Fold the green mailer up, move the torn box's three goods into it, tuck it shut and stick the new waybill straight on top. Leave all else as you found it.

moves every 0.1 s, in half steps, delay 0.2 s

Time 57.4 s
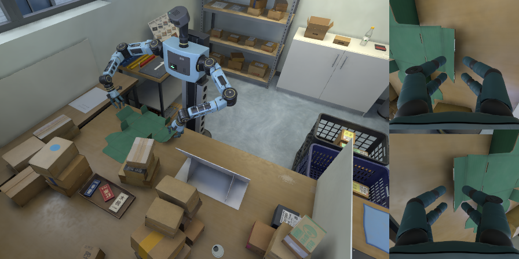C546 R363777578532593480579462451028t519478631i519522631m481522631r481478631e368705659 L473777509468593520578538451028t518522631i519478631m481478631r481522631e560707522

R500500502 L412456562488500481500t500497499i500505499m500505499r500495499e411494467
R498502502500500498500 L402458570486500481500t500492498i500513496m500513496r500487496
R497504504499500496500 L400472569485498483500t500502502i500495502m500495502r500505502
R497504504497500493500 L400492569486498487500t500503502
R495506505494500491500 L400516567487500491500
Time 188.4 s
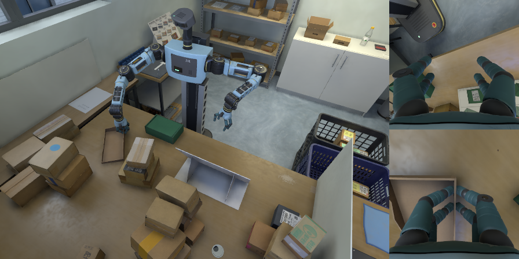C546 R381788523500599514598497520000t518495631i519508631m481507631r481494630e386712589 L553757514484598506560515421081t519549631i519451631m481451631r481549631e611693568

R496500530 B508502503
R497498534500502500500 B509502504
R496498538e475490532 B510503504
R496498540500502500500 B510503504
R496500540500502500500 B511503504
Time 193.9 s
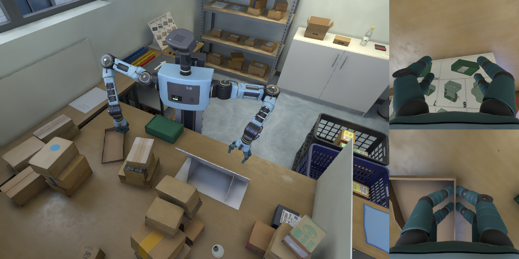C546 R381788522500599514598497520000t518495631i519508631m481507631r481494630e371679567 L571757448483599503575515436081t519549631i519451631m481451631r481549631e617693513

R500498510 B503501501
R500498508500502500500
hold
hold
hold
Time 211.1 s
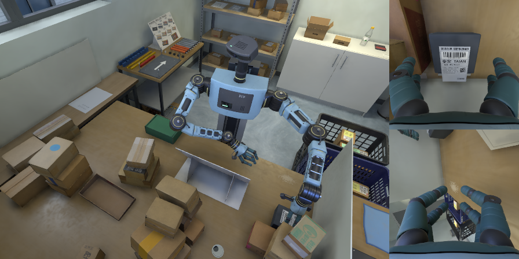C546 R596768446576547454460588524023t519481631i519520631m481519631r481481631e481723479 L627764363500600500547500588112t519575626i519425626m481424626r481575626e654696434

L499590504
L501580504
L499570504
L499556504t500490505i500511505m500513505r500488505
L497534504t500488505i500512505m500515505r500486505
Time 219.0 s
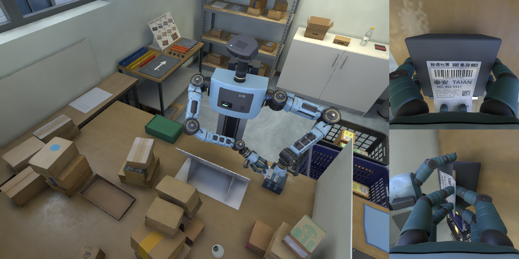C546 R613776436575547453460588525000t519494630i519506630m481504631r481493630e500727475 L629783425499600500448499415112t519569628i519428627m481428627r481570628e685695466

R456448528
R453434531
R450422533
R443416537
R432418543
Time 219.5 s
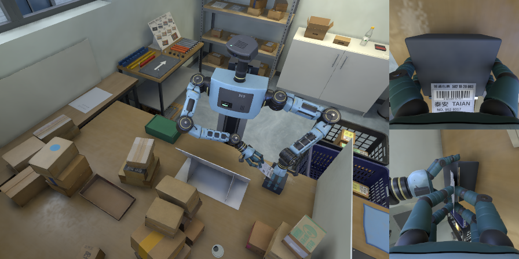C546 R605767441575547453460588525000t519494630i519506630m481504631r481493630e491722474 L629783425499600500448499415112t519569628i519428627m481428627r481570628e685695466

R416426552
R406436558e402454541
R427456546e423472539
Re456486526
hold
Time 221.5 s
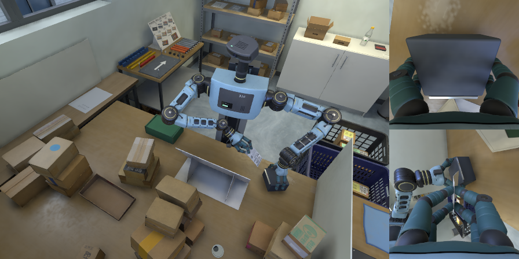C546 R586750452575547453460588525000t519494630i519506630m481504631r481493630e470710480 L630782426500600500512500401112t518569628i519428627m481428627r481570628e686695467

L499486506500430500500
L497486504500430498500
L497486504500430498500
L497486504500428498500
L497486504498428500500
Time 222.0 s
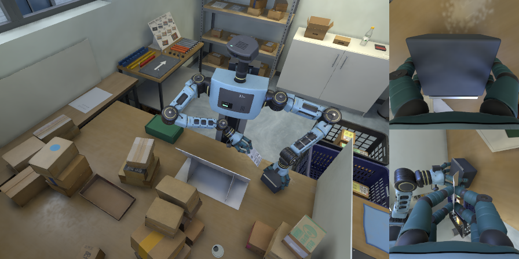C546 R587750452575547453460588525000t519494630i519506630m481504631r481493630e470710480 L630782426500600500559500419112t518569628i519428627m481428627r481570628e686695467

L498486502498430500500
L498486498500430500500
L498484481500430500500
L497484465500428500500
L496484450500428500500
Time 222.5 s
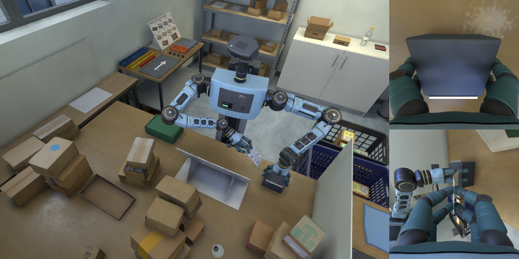C546 R587750452575547453460588525000t519494630i519506630m481504631r481493630e470710480 L630782425500600500591500458112t518569628i519428627m481428627r481570628e686695467

L496472440500430500500
L496472430500430500500
L496474420498430500500e472512456
L495482413498430500500e466512448
L497484407498430500500
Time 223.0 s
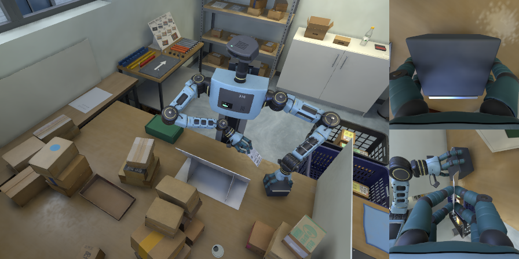C546 R587750452575547453460588525000t519494630i519506630m481504631r481493630e470710480 L629780413500600500600500507112t518569628i519428627m481428627r481570628e683697462

L497482405498430500500
L497482405498430500500
L495482405498430500500
L495482407498430500500
L496482409498438500500
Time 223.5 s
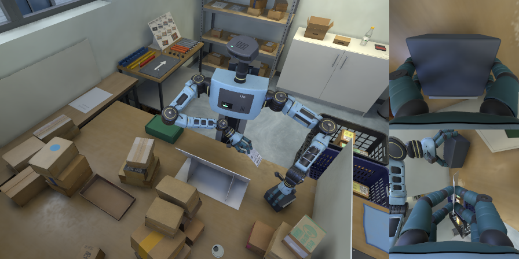C546 R587750452575547453460588525000t519494630i519506630m481504631r481493630e470710480 L629781394500600501584500554112t518569628i519428627m481428627r481570628e676700452

L496482411498450502500
L497482416498462502500
L496482420498470500500
L496482422496476499500
L496486430496482499500
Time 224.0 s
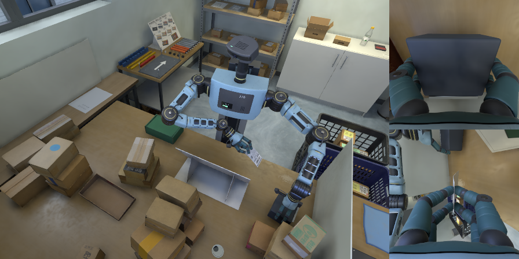C546 R586750452575547453460588525000t519494630i519506630m481504631r481493630e470710480 L629781375500600501557499582112t518569628i519428627m481428627r481570628e664704442

L498496453496488499500
L499520477t500478506i500539508m500540508r500462507
L499518494498498500500t500493503i500513505m500513505r500487504
Lt500501500i500499499m500499499r500501499
Lt500502500i500497498m500497498r500503498
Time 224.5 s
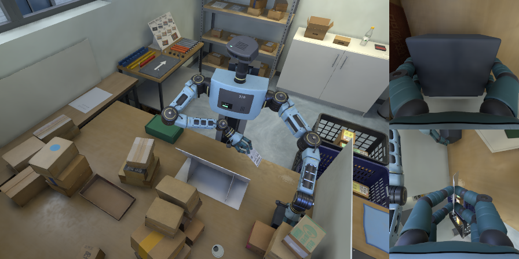C546 R586750452575547453460588525000t519494630i519506630m481504631r481493630e470710480 L628783364500600500547500588112t518570628i519428627m481428627r481570628e652707435

Lt500503499i500496497m500496497r500504497
Lt500501500i500502501m500503502r500499501
L501498504t500495502i500509505m500510505r500491505e500494498
L501472504t500489504i500517507m500518507r500483507e508482500
Ri500489495m500486493r500516492 L501442506t500482506i500526509m500527509r500473508
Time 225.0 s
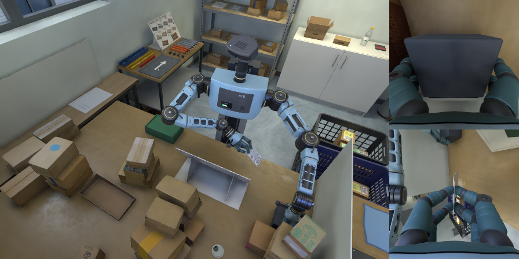C546 R586750452575547453460588525000t519494630i519506630m481504631r481493630e470710480 L628783364500600500547500588112t518575626i519424624m481424625r481574626e650708434

L503408515500504500500t500473507i500542508m500542508r500457507
L506386532500510500500t500474505i500541506m500542506r500457505
L516384569500526500500t500476504i500542504m500542504r500459503
L526402603500540500500t500469498i500545493m500546492r500456491
L530424621500554500500t500463489i500543481m500543480r500459480
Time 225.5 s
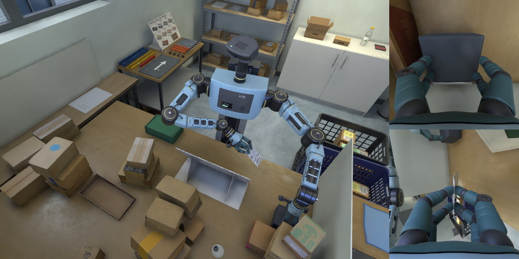C546 R586750452575547453460588525000t519494630i519506630m481504631r481493630e470710480 L629770366500600500550500587073t518547633i519459634m481459634r481539634e656703436

L528442624502562500500t500503497i500485498m500484498r500517498
L523458615502564498500r500532504
L514474582504548499500t500521503
hold
L502496521504512501500
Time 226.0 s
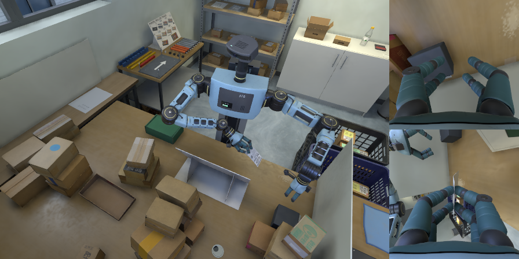C546 R587750452575547453460588525000t519494630i519506630m481504631r481493630e470710480 L634756388500600498578501563050t518536631i519470631m481469631r481531631e675696451

Lt500501500
L499498504
hold
B499499500
B496495499
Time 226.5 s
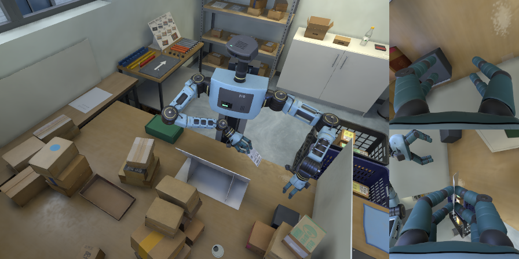C546 R586750452575547453460588525000t519494630i519506630m481504631r481493630e470710480 L635756391500600500583500556064t518540631i519460631m481460631r481540631e678695454

B492488497
L497496505 B487481496
B482474495
B478467493
B474461492
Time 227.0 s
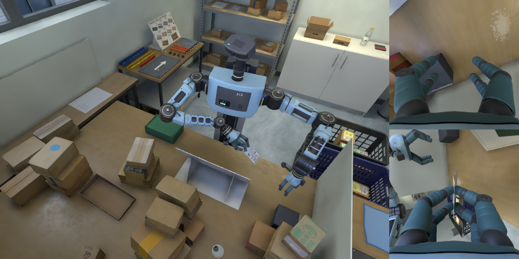C546 R581750458574547453460588525000t519494630i519506630m481504631r481493630e466710486 L629756396500600500583500555064t518540631i519460631m481460631r481540631e674695458

B470457491
B467453490
B465449489
B463446488
Rr500516491 B461444488
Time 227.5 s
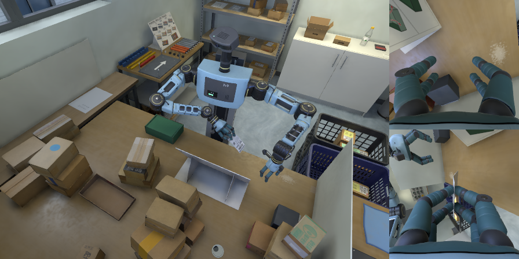C546 R562750480573547450461588527000t519494630i519506630m481504631r481493630e449710510 L608756417500600500585500552064t518540631i519460631m481460631r481540631e656695476

B460443488
B460443488
B461443488
B462445488
B463447489
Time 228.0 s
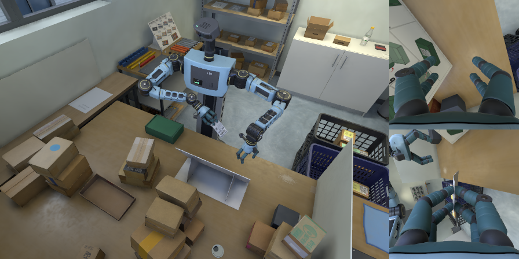C546 R537750511570547447462588528000t519494630i519506630m481504631r481493630e426710545 L580755446500600500588500548064t518540631i519460631m481460631r481540631e631695502

B466450489
B469454490
B472460491
B475465493
B480471494
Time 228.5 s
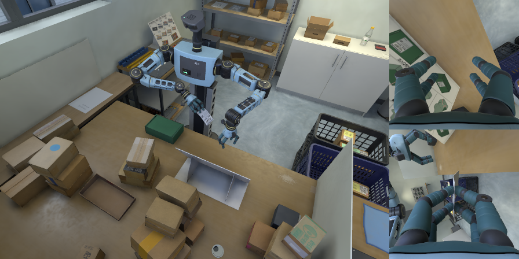C546 R516750539568547444464588530000t519494630i519506630m481504631r481493630e406710579 L556755473500600500589500545064t518540631i519460631m481460631r481540631e609695527

B484477495
B489483496
B494490498
hold
hold
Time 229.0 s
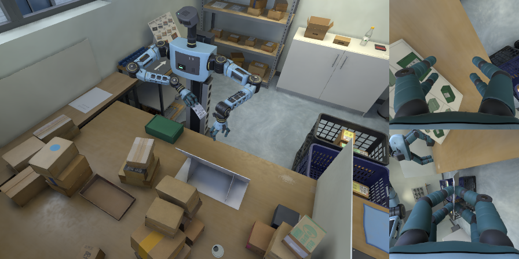C546 R507750553567547442464588530000t519494630i519506630m481504631r481493630e397710597 L545755486500600500590500543064t518540631i519460631m481460631r481540631e598695541

hold
hold
hold
hold
hold
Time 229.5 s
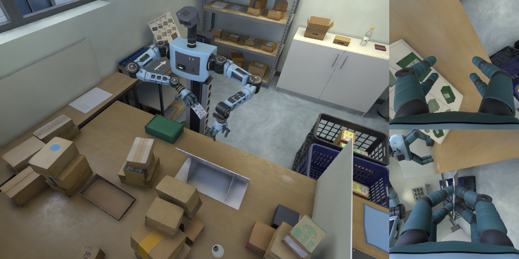C546 R507750553567547443464588531000t519494630i519506630m481504631r481493630e396710598 L546756486500600500590500543064t518540631i519460631m481460631r481540631e598695541

hold
hold
hold
hold
R479500475498522500500 L466494516500522500500t500490500i500510500m500510500r500491500
R458502446496542499500 L431490527500546500500t500488500i500512500m500512500r500488500
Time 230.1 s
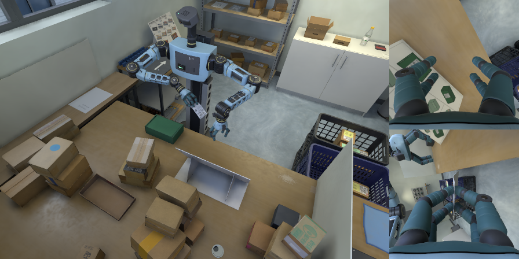C546 R507750553567547443464588531000t519494630i519506630m481504631r481493630e396710598 L546756486500600500590500543064t518540631i519460631m481460631r481540631e598695541

R444504435494558499500 L405486536500564500500t500488500i500512500m500512500r500488500
R437506438494566499500 L394486539500572500500t500488500i500512500m500512500r500488500
R435508450494570499500 L392484541500574500500t500488500i500512500m500512500r500487500
R431508459494570499500 L392484541500574500500t500488500i500512500m500512500r500487500
R422512470492570498500 L393484541500574500500t500498499i500503499m500504499r500496499
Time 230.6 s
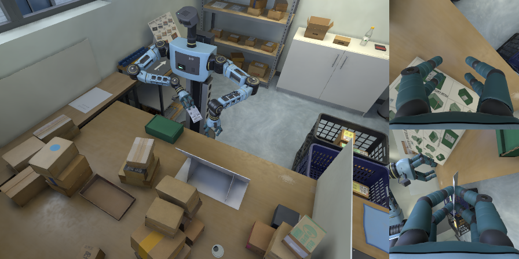C546 R499751544550546426473589537000t519494630i519506630m481504631r481493630e397716600 L533754490500600500599500515037t518526631i519473631m481473631r481528632e593696537

R415514478492570498500 L392486541500574502500t500494498i500509497m500509497r500491497e433502460
R400520488492570498500 L392486541500574502500t500499500i500502500m500502500r500497499
R393524496494572499500 L389486543500574500500t500495499i500507498m500507498r500492498
R391528504494572499500 L389484543500574500500t500493498i500510497m500510497r500489496
R394530509494572499500 L387486542500574500500t500500501i500500501m500500501r500500501
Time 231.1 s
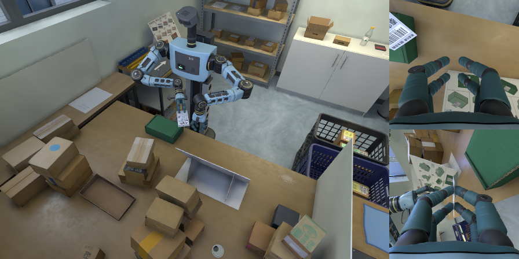C546 R483753537511542410493591541000t519494630i519506630m481504631r481493630e402726602 L512751498500600500593500464013t518515630i519485630m481485630r481515630e581697530

R403530513494570499500 L387486542500574502500t500498499i500503499m500503499r500497499
R418526514494568501500 L385486542500574502500t500503502i500495503m500495503r500506503
R444518513496550501500 L385486542500574502500t500502501e395496483
R470510508 L385486542500574500500e392492488
R487504505 L385488542500574500500e393488494
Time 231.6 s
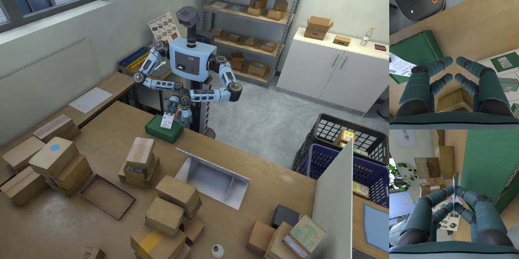C546 R461759537469539413513592537000t519494630i519506630m481504631r481493630e406734606 L489749506500600500563500423006t518511630i519489629m481489629r481510629e563698523

L385488542500574502500
L386488540500574502500
L386490540500574502500
L388490538498574502500
L390492537498574502500
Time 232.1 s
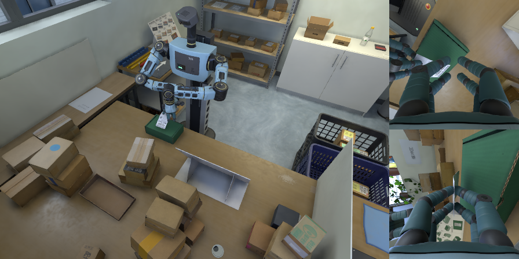C546 R457760538458538418517593534000t519494630i519506630m481504631r481493630e408736606 L466747514501600501517500401011t518514631i519486631m481486631r481514631e541696522

L395492536500574502500
L401494533500570502500
L430494524500550502500
hold
hold
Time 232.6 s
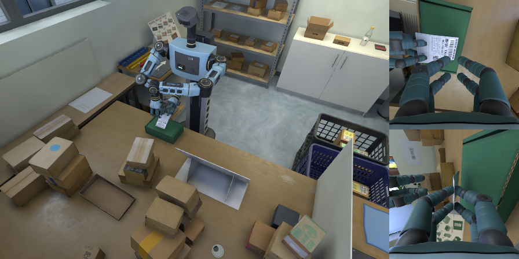C546 R457760538458538418517593534000t519494630i519506630m481504631r481493630e408736606 L444745521501600500466501406011t518514631i519486631m481486631r481514631e519695529

L498498502500504502500
hold
hold
hold
hold
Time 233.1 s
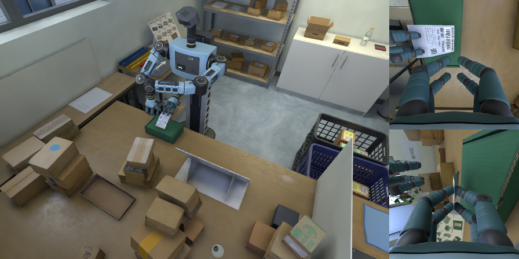C546 R457760538458538418517593534000t519494630i519506630m481504631r481493630e408736606 L439745522500600500454500411011t518514631i519486631m481486631r481514631e515694531

hold
L504500499
R504500501
hold
hold
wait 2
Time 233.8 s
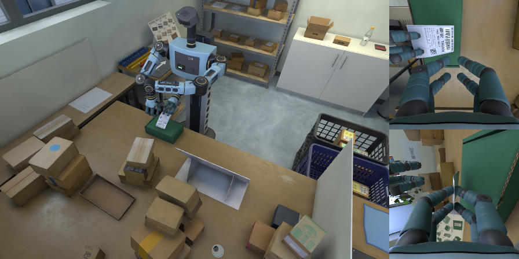C546 R457760538458538418517593534000t519494630i519506630m481504631r481493630e408736606 L439745522500600500454500411011t518514631i519486631m481486631r481514631e515694531

R489520506500502500500 L514538501507500497500
R478540510500502498500 L524578501511500494500e506536499
R479558512509502494500 L534610503511500494500e513548497
R490564510518502490500 L536620505
R498554510525502487500 L531614508
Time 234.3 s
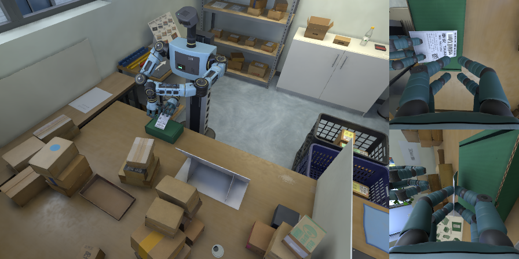C546 R455764539457538418518592534000t519494630i519506630m481504631r481493630e407737608 L441752522502600504454504411011t518514631i519486631m481486631r481514631e515697531

R503538507527500487500 L522600511498500502500
R503520505520500490500 L512574511495500503500
L507548507
L503530505495500503500
L504522503496500501500
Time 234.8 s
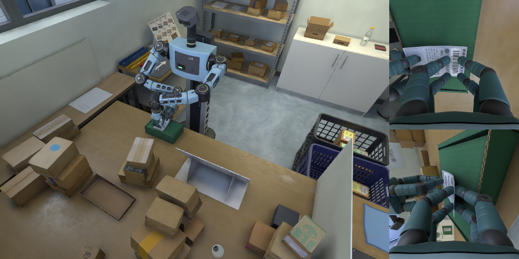C546 R455773540460553425525585547000t519494630i519506630m481504631r481493630e406738610 L445772523502600505454505411011t518514631i519486631m481486631r481514631e519706531

L502514502
hold
Lt500501501
hold
Ri500489495m500485492r500517491
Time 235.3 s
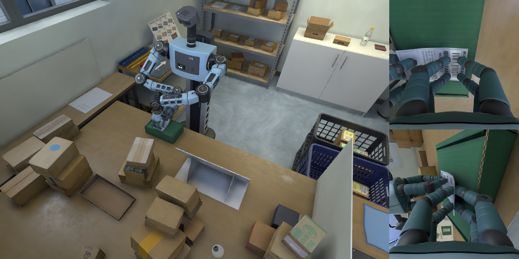C546 R455774541460554426525584548000t519494630i519506630m481505631r481493630e406738611 L446775523501600502454502411011t518513630i519486631m481486631r481513631e520708531

Lt500502502
Rt500506497i500492496m500488494r500513493
R500496500t500502499i500497499m500496498r500504498 Lt500503502
Rt500499500i500501500m500501500r500499500 Lr500501501
R500494500t500497500i500503500m500503500r500497500
R500494500t500495500i500505500m500505500r500495500 Lt501504502r500502501
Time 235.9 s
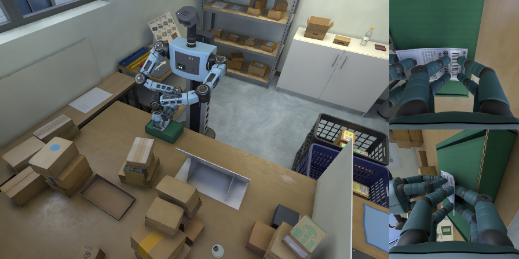C546 R455774541460554426525584548000t519494630i519506630m481505631r481493630e406738611 L446775523502600501454502411010t518512631i519486631m481486631r481513631e520708531

R498494498t500487500i500513500m500516500r500488500
R498494498t500494500i500507500m500512499r500494500
R500494500t500489500i500512500m500519498r500489500
Rm500516498 Lt500505502
R503496505m500514498 Lt500505502
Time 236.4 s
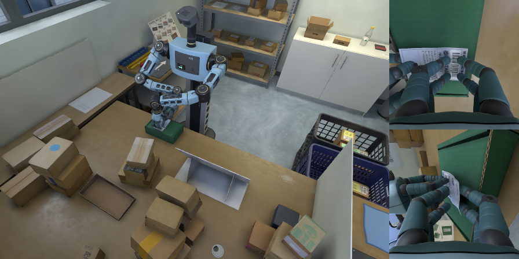C546 R454773540460554426525584548017t519483631i519516631m481517631r481484630e406737610 L445775523502600501454502411011t519513631i519486631m481486631r481514631e520708531

R505496507i500504500m500511499 Lt500506502
Ri500504501r500498501 Lt500506501
R505496507m500508501 Lr500503501
Ri500503501
R505496507m500507502
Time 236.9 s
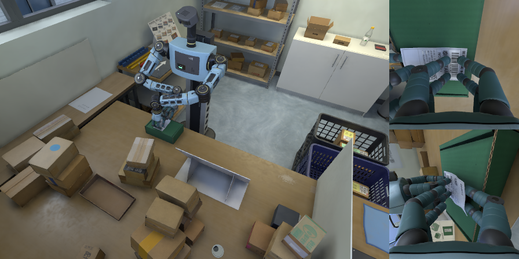C546 R454772540460554426526584547031t519476631i519523631m481526629r481476631e406737610 L445775523501600502454502411011t519513631i519486631m481486631r481513631e520708531

Ri500500499m500505502
Ri500499500 Lr500503502
Rm500503502 Lt500505502
Ri500499500m500502502 L502508500
Rm500501501
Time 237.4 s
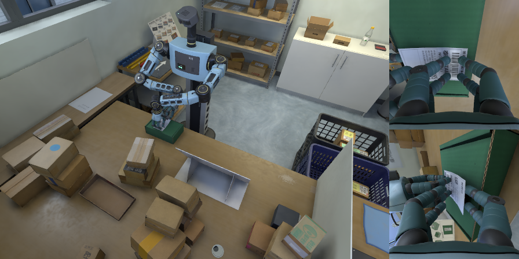C546 R455771541460554426525584548033t519476631i519525631m481529631r481476631e406737610 L446775523501600502454502411012t519514631i519486631m481486631r481514631e520708531

Rm500500501
hold
R503500505m500499500
R507498514m500499500
R512496523
R515494528m500498500 Lt500504502r500503502
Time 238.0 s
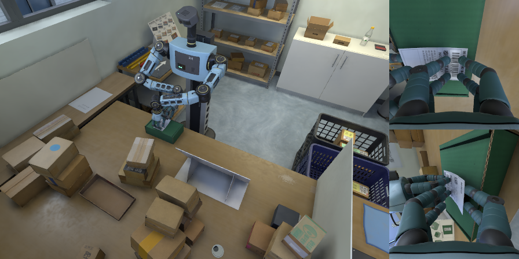C546 R455771541461554426525584548032t519476631i519524631m481527632r481476631e406737610 L446775523501600502454502411012t519515631i519486631m481486631r481514631e520708531

R518494532m500498499
R519496535m500498499
R515496526 Lr500503501
Lr500504501
Lt500504501
